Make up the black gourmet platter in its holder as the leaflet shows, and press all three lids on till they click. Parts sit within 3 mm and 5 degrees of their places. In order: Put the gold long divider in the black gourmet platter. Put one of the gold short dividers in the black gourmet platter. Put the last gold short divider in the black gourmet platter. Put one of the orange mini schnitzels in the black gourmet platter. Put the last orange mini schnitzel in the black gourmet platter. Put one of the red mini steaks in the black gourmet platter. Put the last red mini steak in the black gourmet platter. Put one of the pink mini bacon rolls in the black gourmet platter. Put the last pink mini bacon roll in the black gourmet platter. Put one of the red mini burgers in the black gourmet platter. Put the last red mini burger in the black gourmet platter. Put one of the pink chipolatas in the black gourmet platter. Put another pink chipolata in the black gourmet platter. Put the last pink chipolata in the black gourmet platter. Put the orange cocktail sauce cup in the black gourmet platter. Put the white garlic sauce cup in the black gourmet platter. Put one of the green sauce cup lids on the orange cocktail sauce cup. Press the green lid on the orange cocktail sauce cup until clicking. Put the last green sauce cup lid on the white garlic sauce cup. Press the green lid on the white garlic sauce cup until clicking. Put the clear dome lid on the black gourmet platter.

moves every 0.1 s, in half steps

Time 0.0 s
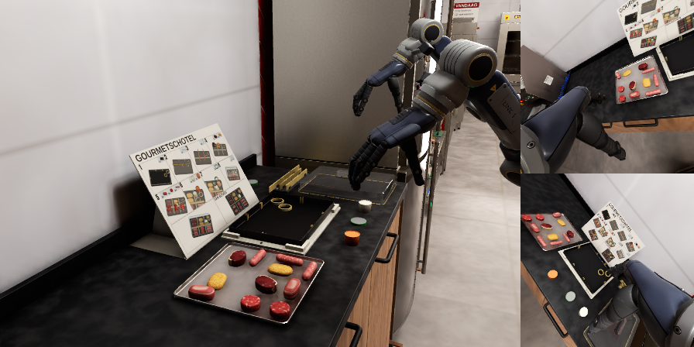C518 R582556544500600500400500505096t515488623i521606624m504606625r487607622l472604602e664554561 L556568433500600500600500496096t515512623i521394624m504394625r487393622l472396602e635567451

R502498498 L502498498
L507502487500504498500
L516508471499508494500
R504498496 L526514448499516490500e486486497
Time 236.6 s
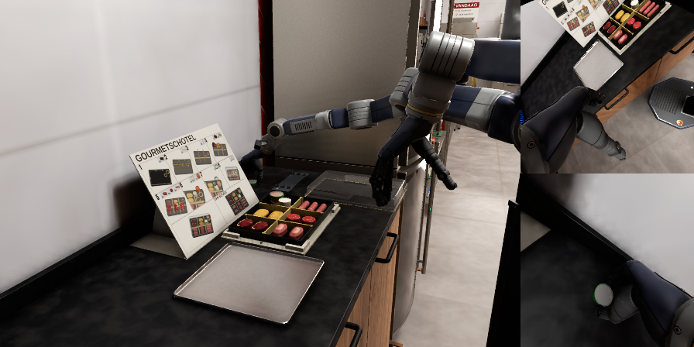C518 R489636635500600500415500552028t515516624i515575625m506544574r490540566l479539559e583567593 L568571429532593481579463452096t515512623i521394624m504394625r487393622l472396602e588537491

Rt501508499l501500497
R504492496m500500497r500500497l501500497
R504480498m500500497r500500497
R504460496500494500500t500507499m500500497r500500497l500500498e507478511
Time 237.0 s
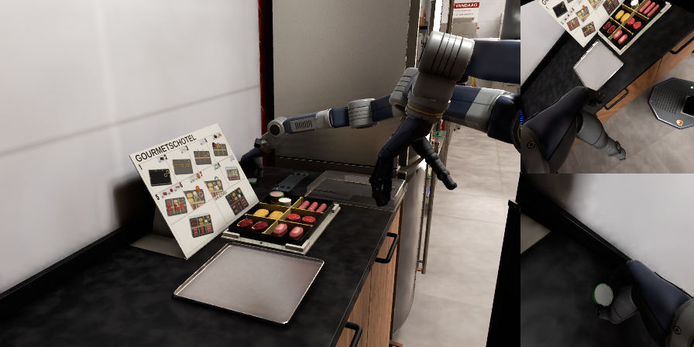C518 R489633635500600500414500552027t515517624i515574625m506544569r490540562l479539556e583567593 L568571429532593481579463452096t515512623i521394624m504394625r487393622l472396602e588537491

R505442490500486500500m500500497r500500497l500500498
R514436471500476500500
R525442446500468502500m500500497r500501498l500501498
R536460425500466502500
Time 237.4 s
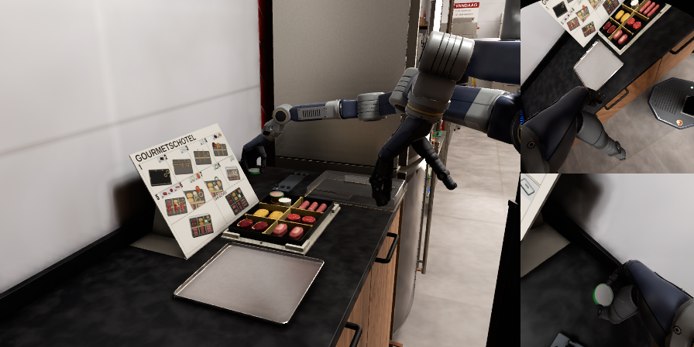C518 R492621627499600501406499534027t515517624i515574625m506544566r490541559l479540553e592562599 L568571429532593481579463452096t515512623i521394624m504394625r487393622l472396602e588537491

R540480408500466500500e558500519
R543494398500466498500t500508499m500501499r499501499l500501499e553502513
R543498396500468500500e549508510
R543500396498468500500e545510506
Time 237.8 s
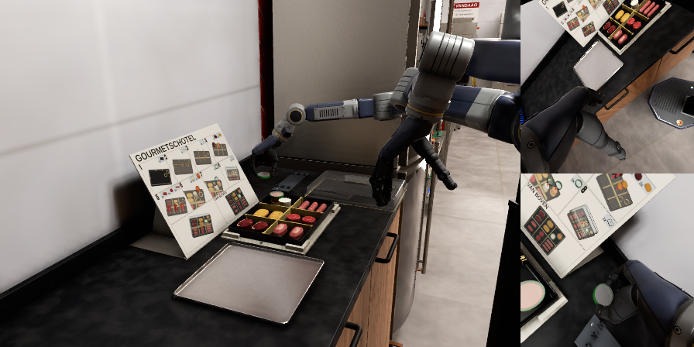C518 R501620605499600501400499509028t515517624i515574625m506545564r490542558l478541552e605563602 L568571429532593481579463452096t515512623i521394624m504394625r487393622l472396602e588537491

R545500396498468498500
R545498398498468498500
R542498402498470500500
R535500415500474500500e516504501
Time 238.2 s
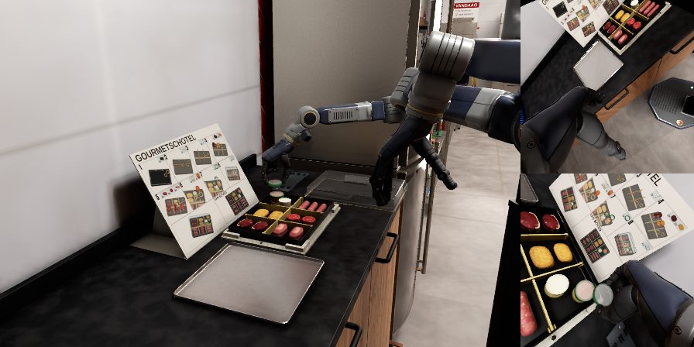C518 R510620583499600501401499486028t515517624i515574625m506545564r490542558l478541552e612565602 L568571429532593481579463452096t515512623i521394624m504394625r487393622l472396602e588537491

R528504431500478498500e510500501
R520508454498482498500e504508498
R512516473498486500500e502512496
R507516487500492500500
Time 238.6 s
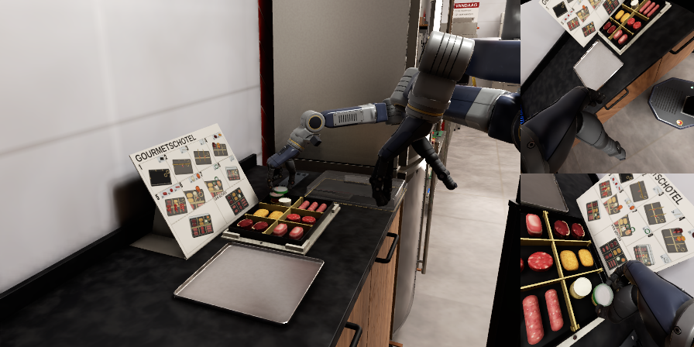C518 R514622575499600501403500474028t515517624i515574625m506545564r490542558l478541552e614566602 L568571429532593481579463452096t515512623i521394624m504394625r487393622l472396602e588537491

hold
R502500498
hold
hold
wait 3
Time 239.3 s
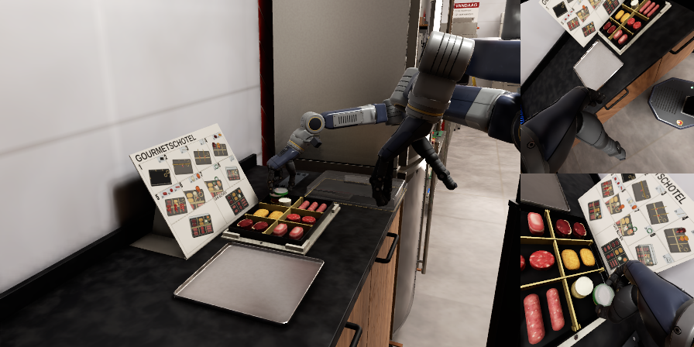C518 R514623575500600501404500474028t515517624i515574625m506545564r490542558l478541552e614567602 L568571429532593481579463452096t515512623i521394624m504394625r487393622l472396602e588537491

R505498486
R508500473
R511502465
R511502463
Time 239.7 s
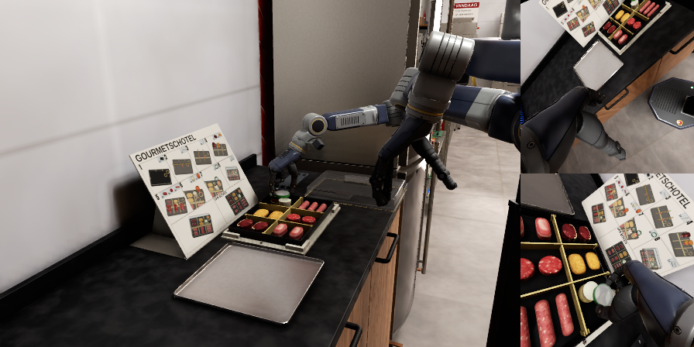C518 R515623569500600501404500474028t515517624i515574625m506545564r490542558l478541552e614567602 L568571429532593481579463452096t515512623i521394624m504394625r487393622l472396602e588537491

R509502467
R508502473
R507504483
R505508492
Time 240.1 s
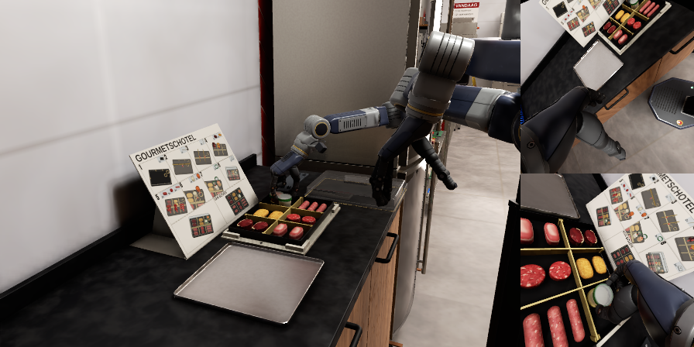C518 R516625565500600501404500474028t515517624i515574625m506545564r490542558l478541552e613569601 L568571429532593481579463452096t515512623i521394624m504394625r487393622l472396602e588537491

R504508496
R502508498
hold
hold
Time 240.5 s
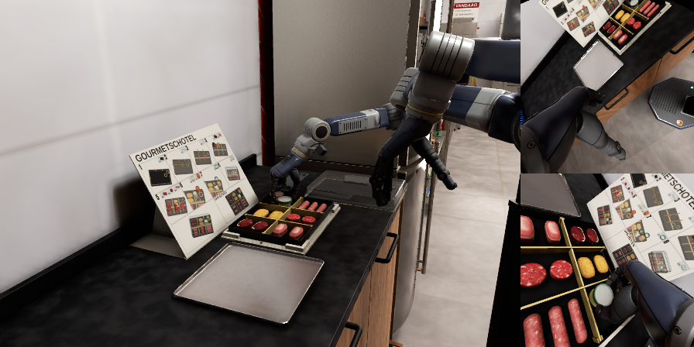C518 R516626564500600501404500474028t515517624i515574625m506545564r490542558l478541552e614570601 L568571429532593481579463452096t515512623i521394624m504394625r487393622l472396602e588537491

hold
Rt500504500i501496500
Rt499500500i500499500
Rt500498500i500501500
Rt500497500i500503500
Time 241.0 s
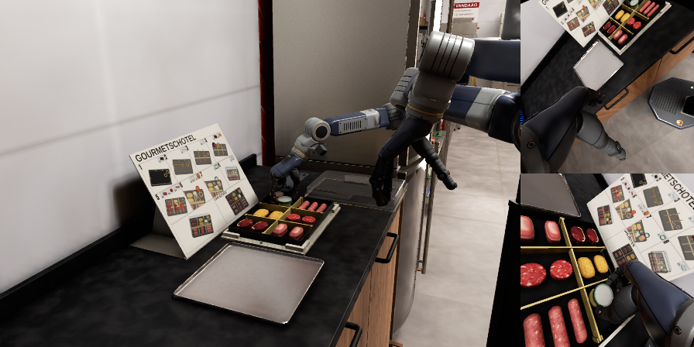C518 R516626564500600501404500474031t515515624i515576625m506545564r490542558l478541552e614570601 L568571429532593481579463452096t515512623i521394624m504394625r487393622l472396602e588537491

Rt501497500i500504500
Ri500504500
Rt500499500m500499505r500499504l500499502
Rm500500506l501497503
R502494498i500501500m500500506l500499505e498492504
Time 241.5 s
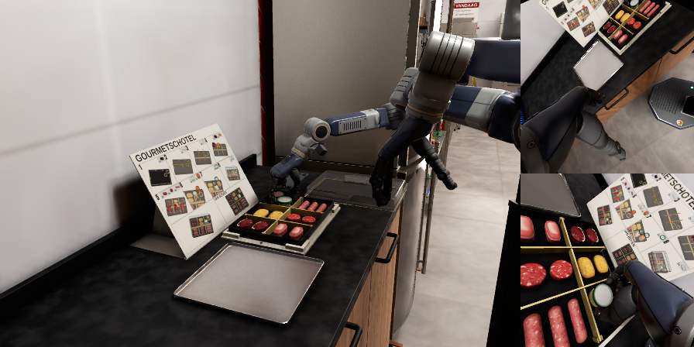C518 R516626564500600501404500474034t515513624i515580625m506544568r490541561l478539554e614570601 L568571429532593481579463452096t515512623i521394624m504394625r487393622l472396602e588537491

R502482498m500499505r500500502e499486506
R494480497m500499504r500500502l500500503e488488503
R477486492498500500500r500500502l501500502
R469494489r500500502
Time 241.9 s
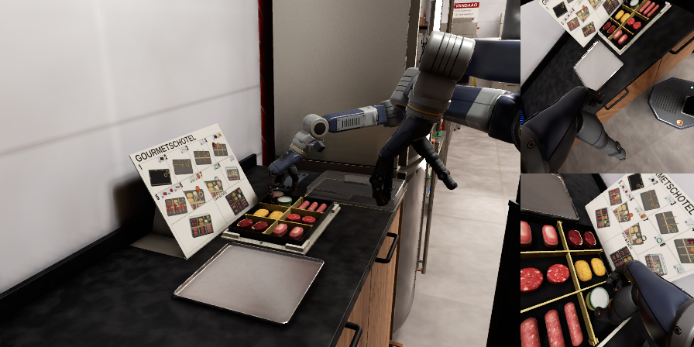C518 R514623564500600500404500474034t515513624i515580625m506543574r490541564l478539558e611568602 L568571429532593481579463452096t515512623i521394624m504394625r487393622l472396602e588537491

R469500489r500500502l501500501
R477506490l500500501
R490510495
R500512498
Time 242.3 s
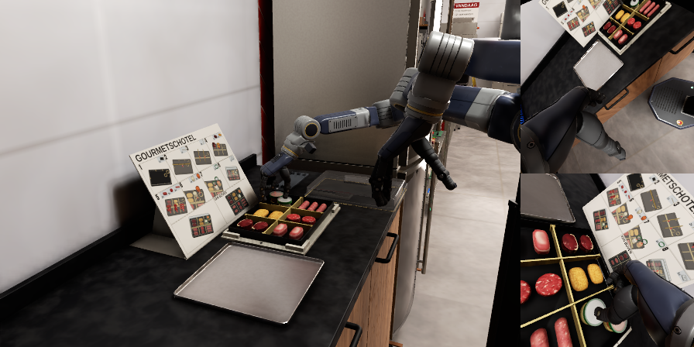C518 R508624562500600500404500474036t515511624i515580625m506543574r490541565l479539560e605569600 L568571429532593481579463452096t515512623i521394624m504394625r487393622l472396602e588537491

R504516498t500502500
R504522498
R502526500t500503500
R502526500
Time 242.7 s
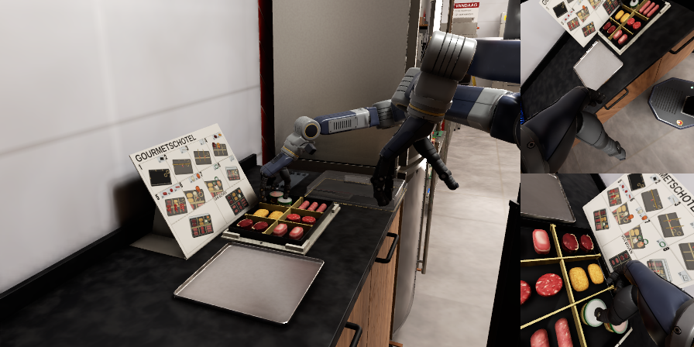C518 R508625562500600500404500474036t514511624i515580625m506543574r490541565l478539560e604569600 L569571428532593481579463452096t515512623i521394624m504394625r487393622l472396602e588537491

Rt501504501
R504526502t501505501
hold
Rt501506501
hold
Rt501506501
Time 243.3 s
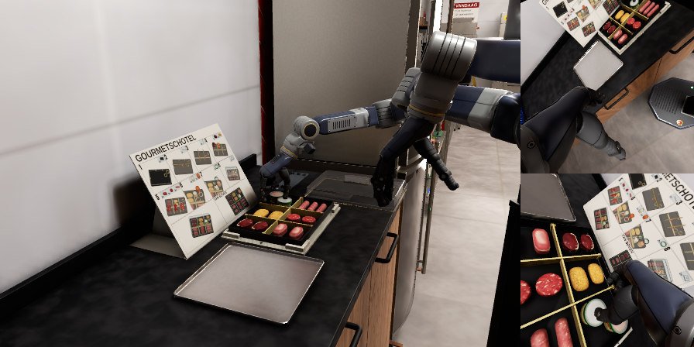C518 R508625562501600500404501474036t514511624i515580625m506543574r490541565l478539560e604569600 L569571428532593481579463452096t515512623i521394624m504394625r487393622l472396602e588537491

R504520500
R504512500t501507500
R504498500t502506500e510498503
R504482500t502506500
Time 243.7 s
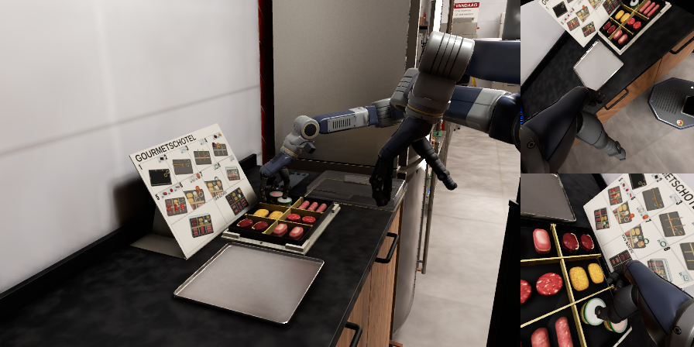C518 R508624562501600500404501473031t516516625i515580625m506543574r490541565l478539560e604568601 L568571429532593480579463452096t515512623i521394624m504394625r487393622l472396602e588537491

R502472500
R504472498t499498500
R506480495t499496500
hold
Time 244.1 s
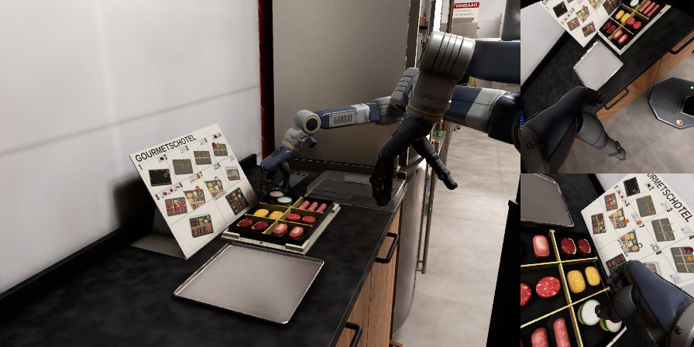C518 R508620562500600500404500474031t516516625i515580625m506543574r490541565l478539560e605566601 L568571429532593481579463452096t515512623i521394624m504394625r487393622l472396602e588537491

hold
hold
hold
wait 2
Rt500498500i501502500m500500501
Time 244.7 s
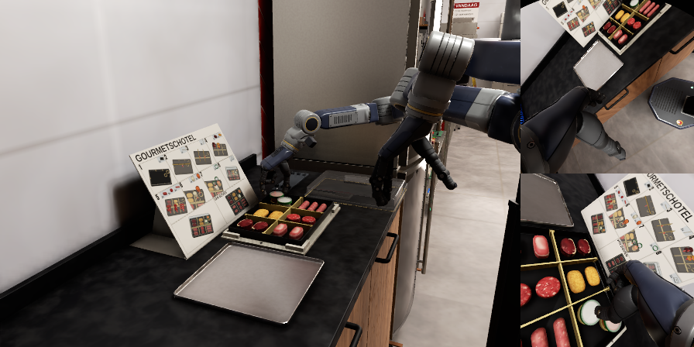C518 R508620562500600500404499474033t515514625i515580625m506543574r490541565l478539560e605566601 L568571429532593481579463452096t515512623i521394624m504394625r487393622l472396602e588537491

Rt500493501i502508501m499501512
Rt500484500i505513501m498514535
Rt500479499i506520499m499537546
Rt500482498i506514499m501557536
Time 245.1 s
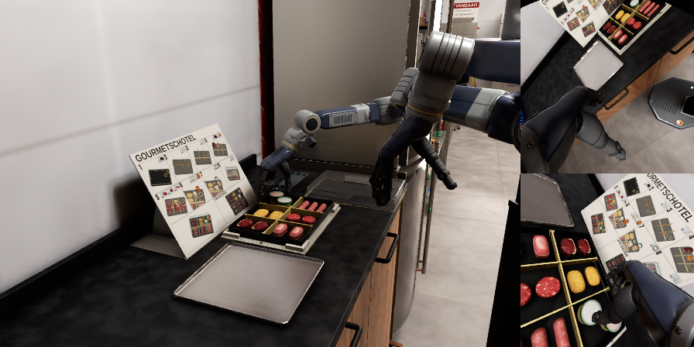C518 R508620562500600500404500474063t515498625i519595626m505557610r490541565l478539560e605566601 L568571429532593481579463452096t515512623i521394624m504394625r487393622l472396602e588537491

Rt500489498i504510498m502546515
Ri502505499m501528502
hold
Rm500504499
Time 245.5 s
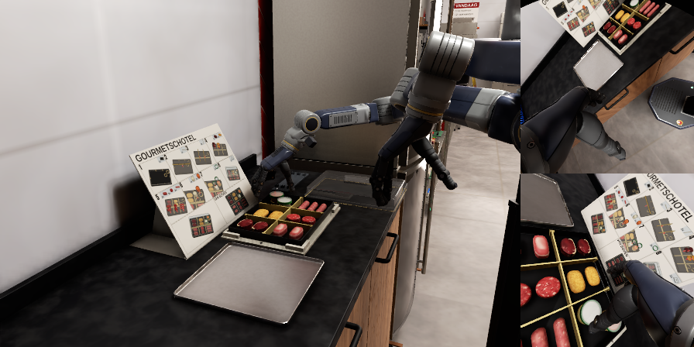C518 R508620562500600500404500474096t515488623i523606624m506606626r490541565l478539560e605566601 L568571429532593481579463452096t515512623i521394624m504394625r487393622l472396602e588537491

Rt500508501i500494501m500497499
R512498499500506500500t500516501i500485501m500488499
R524498498500512500500t500515501i500486501m500488500
R540496495502522500500t500513500i500488500m500487500
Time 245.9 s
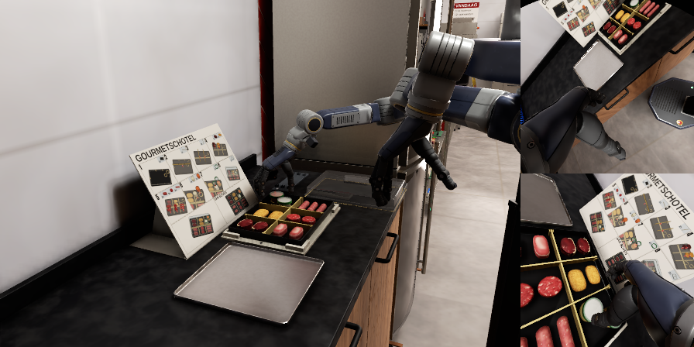C518 R510620562500600500403500477082t515500624i523595626m506598625r490541565l478539560e607566602 L568571429532593481579463452096t515512623i521394624m504394625r487393622l472396602e588537491

R552496494502532500500t500514500i500488500m500487500
R558496495500536500500t500514500i500489500m500488500e540510501
R558498495500536500500t500511500i500489500m500488500
R558498495500536498500t500503500i500495500m500489500
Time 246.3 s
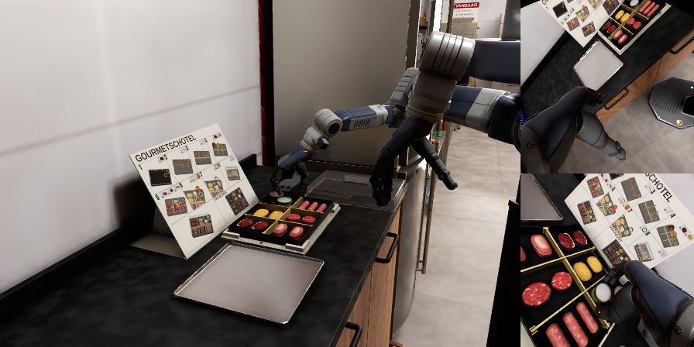C518 R521619562499600500400499500051t515516624i523580626m506582625r490541565l478539560e616569601 L568571429532593481579463452096t515512623i521394624m504394625r487393622l472396602e588537491

R560498495500536498500t500502500i500495500m500495500
R558496495500536500500t500498500i500499500m500501500
R558496493500538500500t500504500i500496500m500499500r500500499l501500499
R560496493500538498500t500501500i500499500r500500501l501500500e521520488
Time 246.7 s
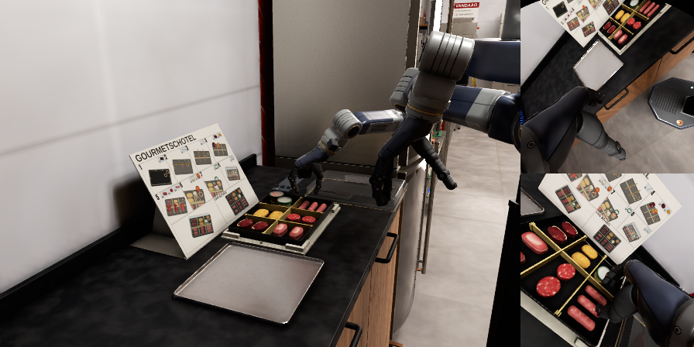C518 R533619561499600500404499528043t515518624i523575626m506576625r490541565l478539560e624576599 L568571429532593481579463452096t515512623i521394624m504394625r487393622l472396602e588537491

R560498495500536498500t500503500i500498500m500498500e517518486
R560498495502536498500t499500500i501500500m500499500e515522487
R560498495502536498500e511524487
R558498495500536498500e507514491
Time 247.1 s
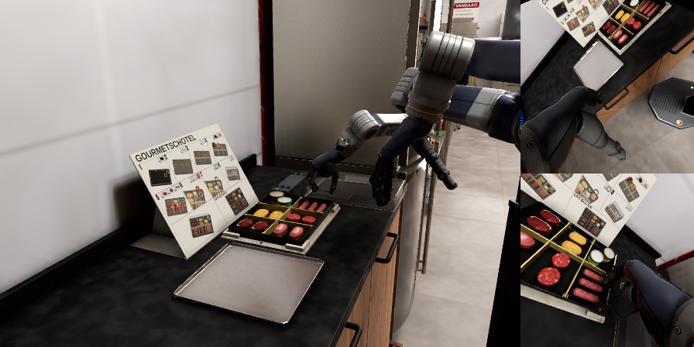C518 R546618560499600500416499554038t515520624i524573626m506574625r490541566l479539560e629580595 L568571429532593481579463452096t515512623i521394624m504394625r487393622l472396602e588537491

R556498497500536498500e499492506
R554498503500536498500e489474515
R551498508500536498500e486468519
R547498514500536498500e485464515
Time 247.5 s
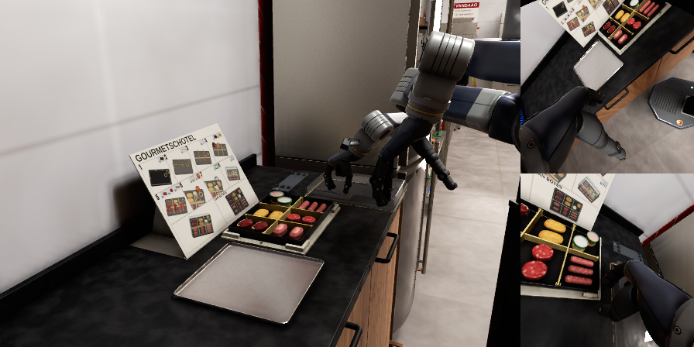C518 R559617560499600500437500578039t515520624i524573626m506574625r490541566l479539560e628576598 L568571429532593481579463452096t515512623i521394624m504394625r487393622l472396602e588537491

R544498518502536498500e487464517
R538498525500536498500e493462515
R535498529500538498500e498458518
R531496535500538498500e499454514
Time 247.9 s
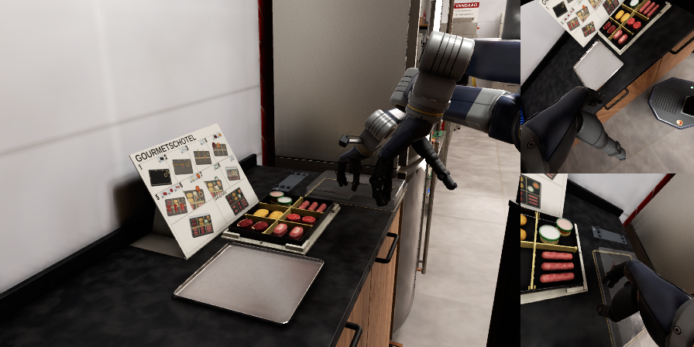C518 R568617566500600500462500593039t515520624i524573626m506574625r490541566l479539560e627568601 L568571429532593481579463452096t515512623i521394624m504394625r487393622l472396602e588537491

R530496540500536498500e507452511
R526496546500536500500e513446509
R522496550500536500500e515444507
R521496552500536500500e514444505
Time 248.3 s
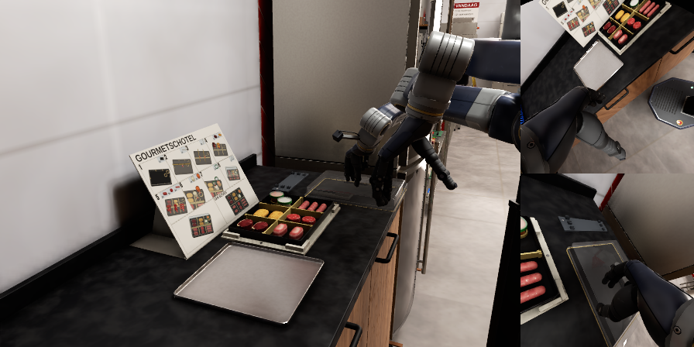C518 R573617576500600500490500599039t515520624i524573626m506574625r490541566l479539560e631556604 L568571429532593481579463452096t515512623i521394624m504394625r487393622l472396602e588537491

R519496553500536500500e510440503
R519496553500536498500e506442501
R521496552500536498500e502440498
R520496550500536500500e504438498
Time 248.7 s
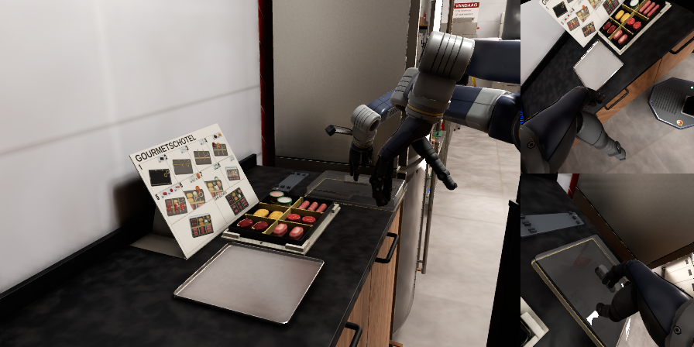C518 R577616589501600499518501598039t515520624i524573626m506574625r490541566l479539560e633543604 L568571429532593481579463452096t515512623i521394624m504394625r487393622l472396602e588537491

R518494551502536500500e500438498
R516494545502532500500e496450496
R513496537500526500500e495462494
R512498525500518500500e500476496
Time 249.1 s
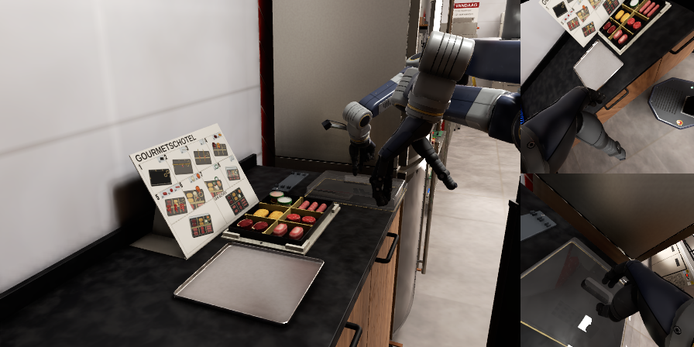C518 R581616599500600500542500591039t515520624i524573626m506574625r490541566l479539560e633531603 L568571429532593481579463452096t515512623i521394624m504394625r487393622l472396602e588537491

R509498515500512500500
hold
R502498500
hold
hold
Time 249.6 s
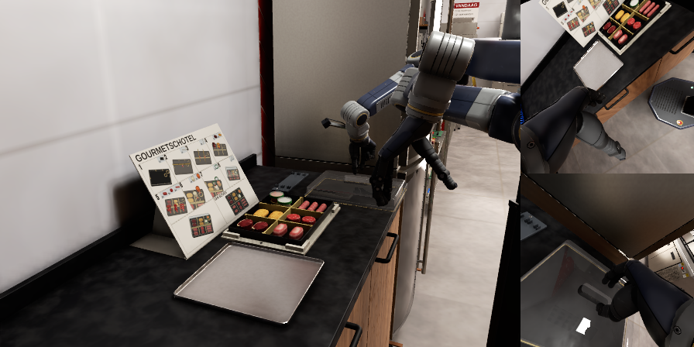C518 R581615601500600499546500589039t515520624i524573626m506574625r490541566l479539560e633530603 L568571429532593481579463452096t515512623i521394624m504394625r487393622l472396602e588537491

hold
R504512500
R504524502
R502528500
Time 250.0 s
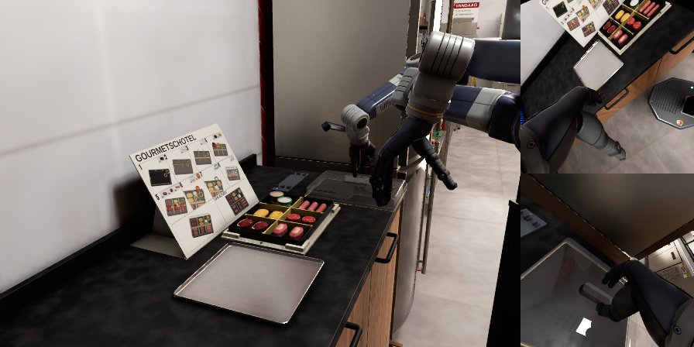C518 R582619602500600499546500589039t515520624i524573626m506574625r490541566l479539560e633532603 L568571429532593481579463452096t515512623i521394624m504394625r487393622l472396602e588537491

R502528500502500502500
R502522500
R502516498
R502508498
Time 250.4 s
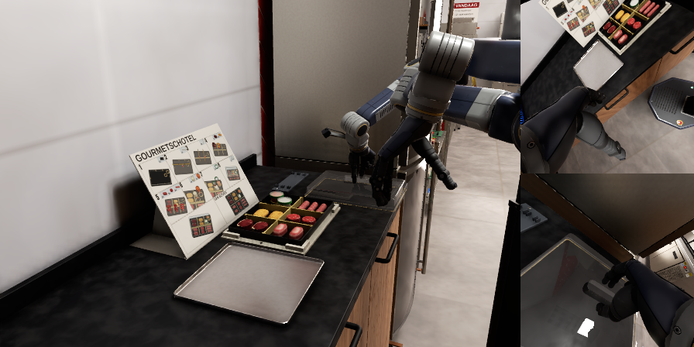C518 R582624602500600500546500589039t515520624i524573626m506574625r490541566l479539560e632536604 L568571429532593481579463452096t515512623i521394624m504394625r487393622l472396602e588537491

hold
hold
Rt500504500i499495500m500496500
Rt500505500i499494500
Rt500505500i500494500m500496500
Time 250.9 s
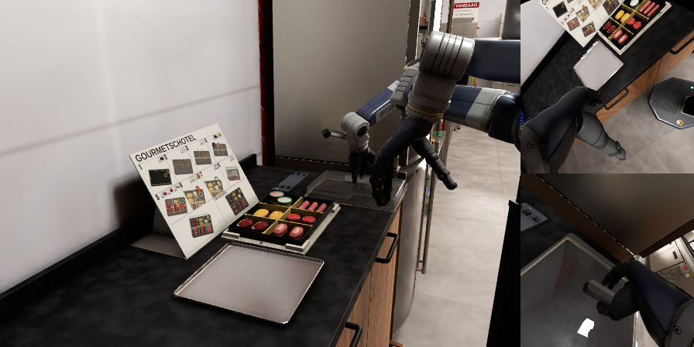C518 R582624602500600500546500589032t515523625i523569626m506571625r490541566l479539560e631537604 L568571429532593481579463452096t515512623i521394624m504394625r487393622l472396602e588537491

Rt500505500i500494500m500496500
Rt500505500i500494500m500496500
Rt500505500i500494500m500496500
Rt501500500i500499500m500496501
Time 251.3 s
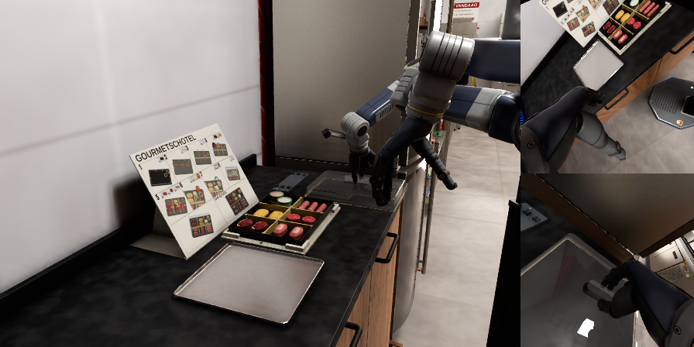C518 R582624602500600500546500589022t515527625i524564626m506565625r490541566l479539560e632537604 L568571429532593481579463452096t515512623i521394624m504394625r487393622l472396602e588537491

Rm500496500
Rt500500499m500495500
Rt500507499i499495499m500498499
Rt501519495i499490497m500494497r500500498l500500498
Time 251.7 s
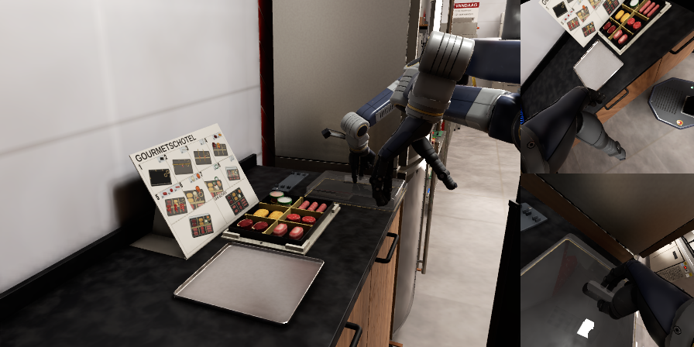C518 R582624602500600500546500589021t515527625i524562626m506563625r490541566l479539560e631537604 L568571429532593481579463452096t515512623i521394624m504394625r487393622l472396602e588537491

Rt503528491i498486495m500490495r500500497l500500497
Rt503530489i498484494m500487494r500500497
Rr500500497l501500497
Rr500500497
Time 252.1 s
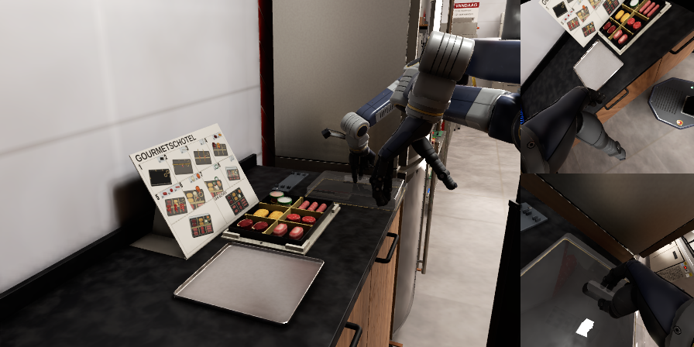C518 R582624602500600500546500589018t515529624i524562626m507563625r490541563l479539556e631537604 L568571429532593481579463452096t515512623i521394624m504394625r487393622l472396602e588537491

Rr500500497l501501498
Rr500500497l500500498
Rt504529489l501499499
hold
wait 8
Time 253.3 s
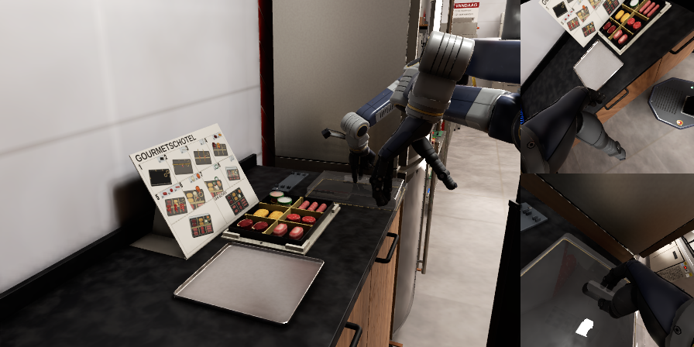C518 R582624602500600500546500589018t515529624i525562626m507563625r490540559l480538554e631537604 L568571429532593481579463452096t515512623i521394624m504394625r487393622l472396602e588537491

R502486498
R502474498500498500500e500476496
R502462496500490500500
R497454492500482500500
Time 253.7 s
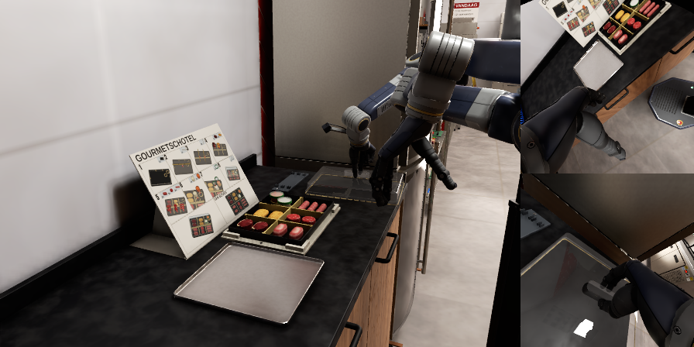C518 R581618602500600500541500591018t515529624i525562626m507563625r490540559l480538554e633532603 L568571429532593481579463452096t515512623i521394624m504394625r487393622l472396602e588537491

R489450487500474500500
R480452478500468500500e511474493
R467462467500466500500e492488499
R456474460500464500500
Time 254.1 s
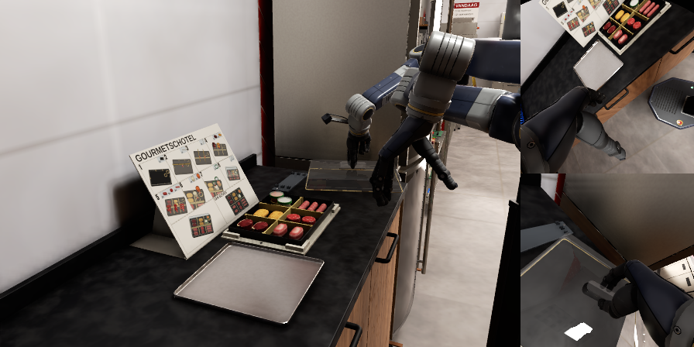C518 R575609596500600500518500598018t515529624i525562626m507563625r490540559l480538554e634526602 L568571429532593481579463452096t515512623i521394624m504394625r487393622l472396602e588537491

R448488452500464500500
R443496445500466500500
R441498443500466500500e430506508
R441498443500464500500e430504502
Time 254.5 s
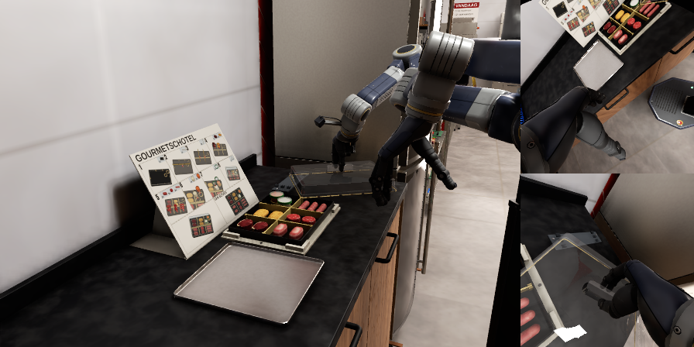C518 R562608585501600500491500600018t515529624i525562626m507563625r490540559l480538554e620527604 L568571429532593481579463452096t515512623i521394624m504394625r487393622l472396602e588537491

R441498443500464500500e432506500
R441498443500466502500
R439498443500466502500e440522499
R441498443498464500500e443522493
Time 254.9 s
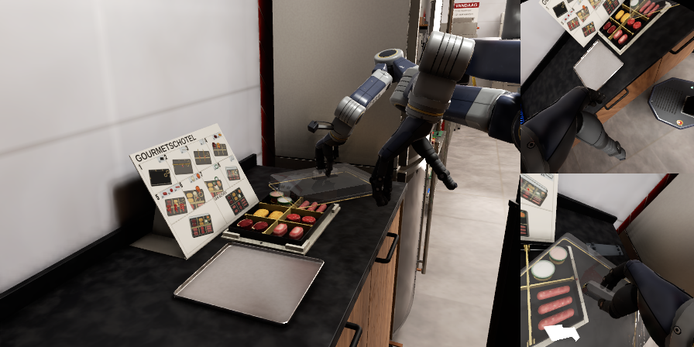C518 R548608572500600501464500593018t515529624i525562626m507563625r490540559l480538554e605530603 L568571429532593481579463452096t515512623i521394624m504394625r487393622l472396602e588537491

R441498445498464500500e445510487
R441498445500466502500e442506483
R441498443500466502500e444504483
R441498443500464500500e446504479
